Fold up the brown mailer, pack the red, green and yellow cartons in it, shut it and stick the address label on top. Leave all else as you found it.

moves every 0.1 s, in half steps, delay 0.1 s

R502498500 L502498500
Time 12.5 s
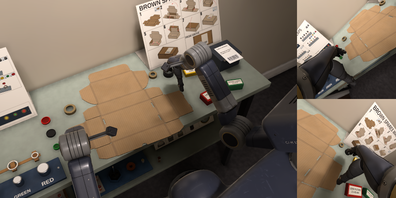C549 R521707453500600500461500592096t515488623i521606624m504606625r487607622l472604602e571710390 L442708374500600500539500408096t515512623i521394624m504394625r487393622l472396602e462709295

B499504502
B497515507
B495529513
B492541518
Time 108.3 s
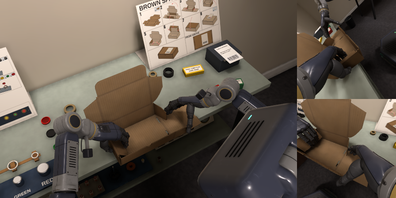C549 R521728416457581461439506579096t515484621i521614620m504610623r488611620l471608600e623715379 L464732390506600502408506462037t516469623i521416626m503417626r487421622l473420609e435706310

R499502494506506503500i501496502
R500500496502502502500i500495502
hold
Ri500496501
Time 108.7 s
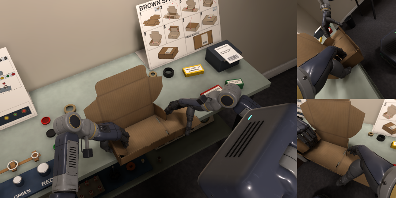C549 R521728415455582464441503581096t515484622i521610622m504610623r488611620l472607600e624716377 L464732390506600502408506462037t516469623i521416626m503417626r487421622l473420609e435706310

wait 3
R500498498
hold
hold
R497498494502508500500
R493498493502516502500
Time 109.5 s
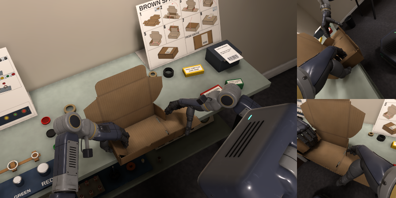C549 R521728415455582465442503581096t515484622i521608622m504610623r488611620l472607600e624716377 L464733390506600502408506462037t516469623i521416626m503417626r487421622l473420609e435706310

R491498493502518502500
R491498495502516502500
R490498501502512502500i500501501
R489498507502508502500
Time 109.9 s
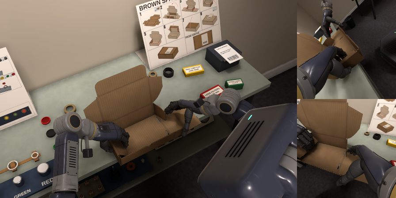C549 R519728414450582471452501588096t515484622i521608622m504610623r488611620l472607600e623719375 L464732390506600502408506462037t516469623i521416626m503417626r487422622l473420609e435706310

R488496516
R487498522500502500500
R485498524t501501500i501500500
R485498522e491484523
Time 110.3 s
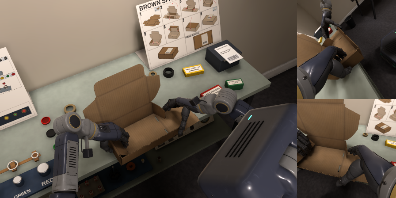C549 R516727418449582474455500589096t515484621i521609623m504610623r488611620l472607600e620718377 L464732390506600502408506462037t517469623i520416626m503418626r487423621l473420609e435706310

R492498513e496488517 Lt501470486i500521497m501509498r501502500
Rt501502500e497496506 Lr501500500
hold
Ri501499499 Lt499471487r500501500
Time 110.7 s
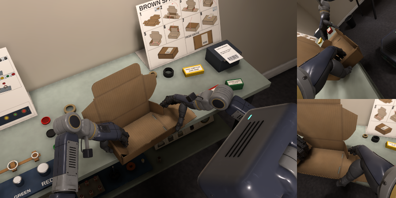C549 R514727421449582474455500590096t515485621i521609623m504610623r488611620l472607600e619716380 L464733390506600502408507461036t518468623i519416625m503418625r488423621l473420609e435706309

Rt500499500i500498501m500496502r500495502l501495503 Lr500503500
R502496500t500498499i500499500m500489502r500488502l501494504
Rt500504501i500498501m500499500r500495501l500497502
R502496500t500520504i500490502m500499499 Lt498471487i501521497r501500500
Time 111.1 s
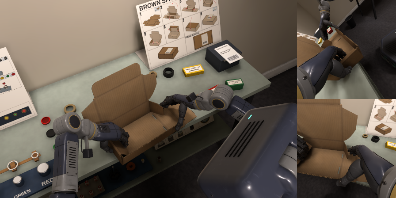C549 R515727421448582474456500590096t515484621i521609623m504605625r488605622l472604603e619716380 L464733390506600503408507461036t518468623i519416625m503418625r487423622l473420609e435706309

Rt501535505i500486503m500497500
R502498500t501537503i500487502m500493501
Rt502530501i500488501m500490502r500499500l500499501 Lt497471487i502522497r500502500
Rt501486499i501511497m500497501r500494500l500495502
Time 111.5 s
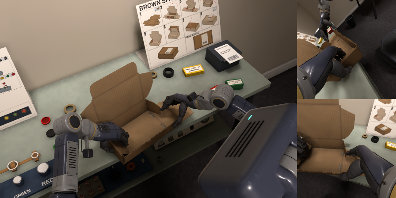C549 R515727421448582474455500589071t514509625i521590628m504601625r488604621l472603603e619716380 L464732390506600503408507461036t519468623i518415625m503419625r488423622l473420609e435706309

Rt502474498i501514497
Rt502471497 Lt494472487m502507499r499498500
Rt501486497i500508497l501498501
Rt500497499i500506498 Lr500500499
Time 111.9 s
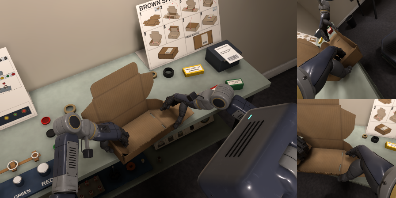C549 R515727422448582474455500589088t515492624i521595627m504597626r488599621l472598605e619716381 L464732390506600503408507461035t518467623i520416625m504419625r488423622l473420609e435706309

Rt500502500 L500500498500500500500t496472487r500503499
Rt500505501i500505498
Rt500505501
Rt499506501
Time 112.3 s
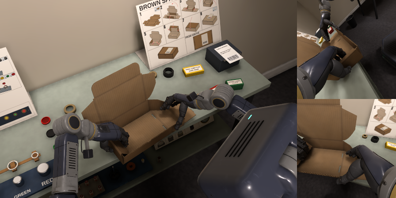C549 R515727422448582474455500590093t516489623i521596627m504597626r488599621l473597606e619716381 L464732390507600503409507460035t517467622i520416625m504418625r487423621l473420609e435706309

Rt499506501 L502500498
Rt499506501
Rt499506501 L502498498498506502500
L503498496
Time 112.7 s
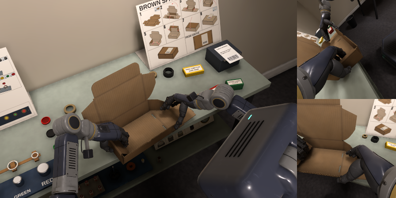C549 R515727421448582474455500590089t515493623i521596627m504597626r488599621l473597606e619716381 L464732390507600503409507460035t517467622i520416625m504418625r487424621l473420609e435706309

Rt499506501 Lt496472487r500501500
hold
Rt500506502
hold
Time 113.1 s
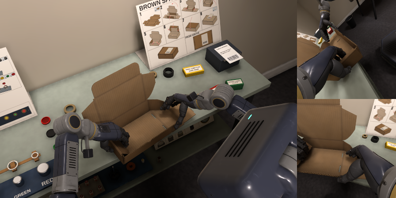C549 R515727421448582474455500590088t514494624i521596627m504597626r488599621l473597606e619716380 L464732390506600503408507461035t517467622i520416625m504418625r487424621l473420609e435706309

Rt500506502
R510498499t501496500i500511497m500510499r500510500l499509495
R528496498t501492498i500513496m500512498r500510499
R540494501t500490497r500509498l499509495
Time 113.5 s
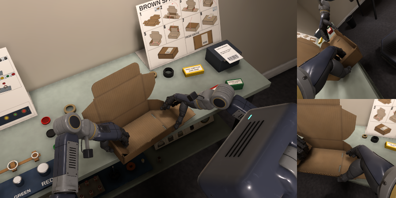C549 R516726421448582474455500590089t515494625i521598626m504600626r488601622l473599605e620716380 L464732390507600503408507461035t517467622i520416625m504418625r487424621l473420609e435706309

R542492501t500492497 L502500498500504502500
R541492507t500495497i500501499 Lt497473487i502521497r501503500
R540490517t500498499 Lr501505500
R536490528498496498500t500501500e517478508 L500500498498504502500
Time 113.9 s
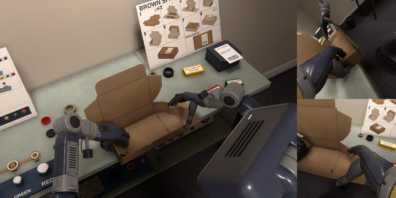C549 R526725423448582474456500590096t516483621i521608623m504609624r488610620l472607600e626716375 L464732390507600503408507462035t513467622i521417625m505418625r488422621l473420609e435706309

R526492533493488495500t501502501 L498498498500508502500t501472488i500519498m499509499
R517494538491480493500t500501501 L498500498500510502500
R509494539487474492500 L498500498498510500500t503472488i499518498r500506499
R501494538485472490500 L498500500498510500500
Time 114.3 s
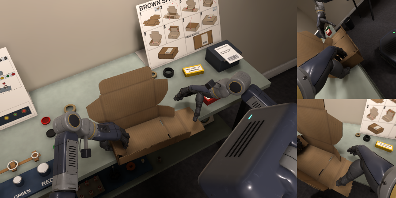C549 R531723431455582464446507584096t516484621i521609622m504609624r488610620l472607600e625708383 L464732390507600502406507467035t511468622i522418625m504418625r488422622l473420609e435705311

R493494537485474492500t500501500 L498500500500510502500t504471487
R480496533487480494500 L498500498500510502500
R467500526491488493500 L500500498500510502500
R460504515495494495500 L500500498t504471487
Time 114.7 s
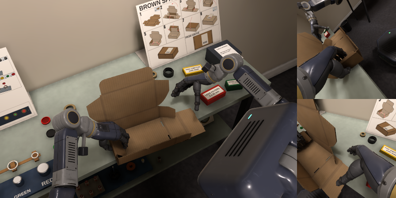C549 R529723438468579448433519571096t515485622i521609622m504609624r488610620l472607600e616699395 L463732390507600502404507474035t512468623i521418625m504419625r488422621l473420609e435704313

R462506499498498496500
R464506486e481494510 L500500496500502502500t505468486i500521496m500511498l500503500
R465506478500500500500e489498505
R473502479
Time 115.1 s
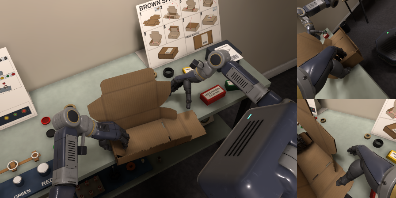C549 R521724439471579446432523570096t515485622i521609622m504609624r488610620l472607600e611698398 L463732390507600502403507476035t513468623i521418625m504419625r488423621l473421609e435704313

R488500487
hold
hold
L500500498498496502500t505468486
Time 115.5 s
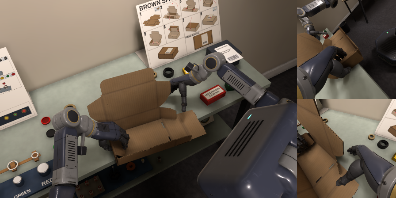C549 R518724436471579446432523569096t515485622i521609622m504609624r488610620l472607600e610698398 L463732390507600502403507476034t513468623i522418625m504419625r488423621l473423609e435704313

L500500498498492502500
L500500498500490502500
L500500498500490500500t506468485i499520497m499510498
L500500498500490500500
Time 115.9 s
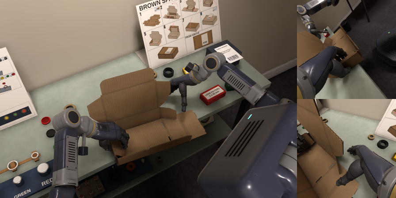C549 R518724436471579446432523569096t515485622i521609622m504609624r488610620l472607600e610698398 L463732390507600502405507471034t513468623i522419625m504419625r488422621l473423609e435705312

L500500500500488502500
L502500500500488502500t508468485
L502500498500490502500
hold
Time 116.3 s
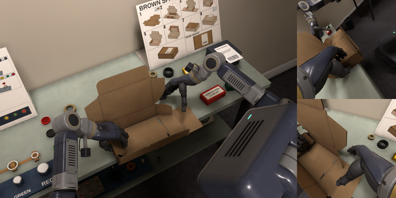C549 R518724436471579446432523569096t515485622i521609622m504609624r488610620l472607600e610698398 L463732390507600502407507464034t514468623i522419625m504420625r488423621l473423609e435706310

hold
hold
R524496499501508506500t500497498i500503498m500503498r500503498l500503498
R548494496499518510500
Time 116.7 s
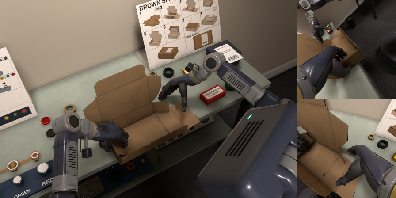C549 R518724436471579446432523569096t515485622i521609622m504609624r488610620l472607600e610698398 L463732390506600503408507462034t516468623i522418625m503420625r488424621l473423609e435706310

R556498483500524512500
R552502467501524512500r500501500
R545508456501526512500i500501500e551546427
R538510451503526512500
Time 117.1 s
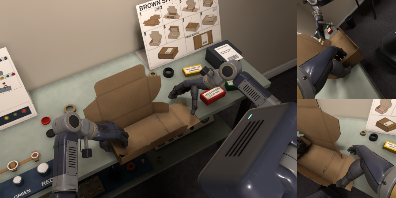C549 R528724433456576452442517580096t516482620i521611621m504612622r488613618l471610598e622707387 L463732390506600503408507462034t516468623i522418625m503420625r488424621l473423609e435706310

R523510457507528509500
R506508467509532505500
R493508473511532505500
R485508476511530505500
